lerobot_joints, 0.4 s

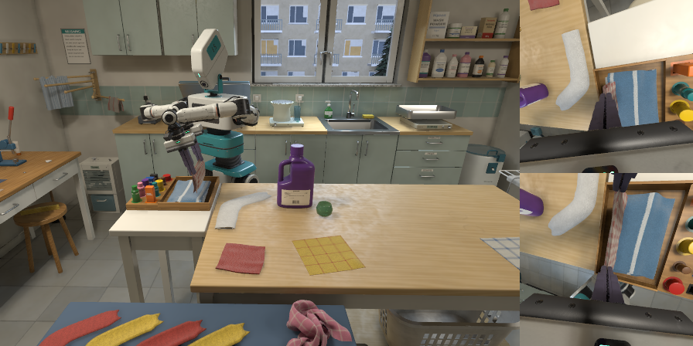R joints 92 -3 -80 84 -78 86 -127, 349 152 163, -17 25 -95, 54 -79 -30, 2. L joints 111 31 -111 80 -74 101 78, 494 251 163, -16 25 -96, 53 -79 -30, 2. Torso joints 376. Base. Camera 1392 1265 681, -76 -54 -37, -58 81 0
{"right_j1.pos": 92.4, "right_j2.pos": -2.9, "right_j3.pos": -80.0, "right_j4.pos": 83.9, "right_j5.pos": -78.1, "right_j6.pos": 86.2, "right_j7.pos": -126.9, "right_grip.pos": 2, "left_j1.pos": 111.2, "left_j2.pos": 30.8, "left_j3.pos": -110.9, "left_j4.pos": 79.7, "left_j5.pos": -73.9, "left_j6.pos": 101.1, "left_j7.pos": 78.4, "left_grip.pos": 2, "t1.pos": 376.3, "forward.pos": 0.0, "left.pos": 0.0, "turn_left.pos": 0.0}

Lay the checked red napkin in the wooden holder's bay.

{"right_j1.pos": 90.2, "right_j2.pos": -2.7, "right_j3.pos": -80.1, "right_j4.pos": 84.0, "right_j5.pos": -78.5, "right_j6.pos": 84.0, "right_j7.pos": -127.5, "right_grip.pos": 2, "left_j1.pos": 110.3, "left_j2.pos": 30.2, "left_j3.pos": -112.2, "left_j4.pos": 79.8, "left_j5.pos": -74.9, "left_j6.pos": 101.7, "left_j7.pos": 78.8, "left_grip.pos": 1, "t1.pos": 376.3, "forward.pos": 0.0, "left.pos": 0.0, "turn_left.pos": 0.0}
